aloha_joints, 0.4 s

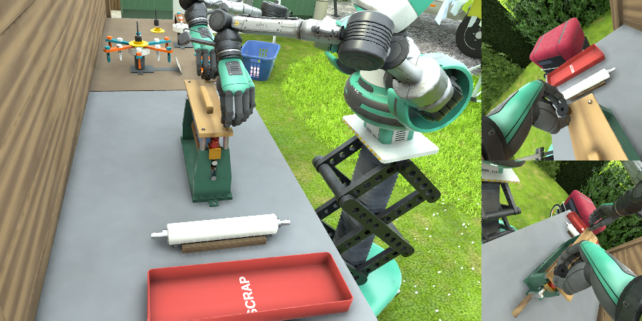R joints 108 35 -84 63 128 -94 -75, 555 -147 240, 1 0 -100, -31 95 0, 23, tips 16 28 124, 22 65 125, 4 67 125, -13 61 121, -28 63 109. L joints 132 13 -122 69 105 -111 138, 557 153 242, 0 0 -100, 12 -99 0, 23, tips 15 -28 124, 21 -68 125, 3 -65 125, -12 -62 122, -27 -63 109. Torso joints 222. Base. Camera 741 958 664, -23 -80 -55, -97 22 8
[2.297, 0.220, -2.132, 1.204, 1.835, -1.939, 2.416, 0.24, 0.015, -0.028, 0.124, 0.021, -0.068, 0.125, 0.003, -0.065, 0.125, -0.012, -0.062, 0.122, -0.027, -0.063, 0.109, 1.879, 0.617, -1.472, 1.096, 2.234, -1.644, -1.301, 0.24, 0.016, 0.028, 0.124, 0.022, 0.065, 0.125, 0.004, 0.067, 0.125, -0.013, 0.061, 0.121, -0.028, 0.063, 0.109, 0.222, 0.000, 0.000, 0.000]

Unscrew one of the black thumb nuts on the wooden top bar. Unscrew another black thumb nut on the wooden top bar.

[2.291, 0.212, -2.133, 1.184, 1.839, -1.947, 2.422, 0.09, 0.016, -0.036, 0.122, 0.021, -0.062, 0.124, 0.004, -0.063, 0.124, -0.012, -0.063, 0.122, -0.027, -0.063, 0.109, 1.879, 0.609, -1.470, 1.083, 2.235, -1.657, -1.318, 0.08, 0.015, 0.037, 0.122, 0.021, 0.062, 0.124, 0.004, 0.061, 0.123, -0.013, 0.061, 0.121, -0.028, 0.063, 0.109, 0.222, 0.000, 0.000, -0.001]
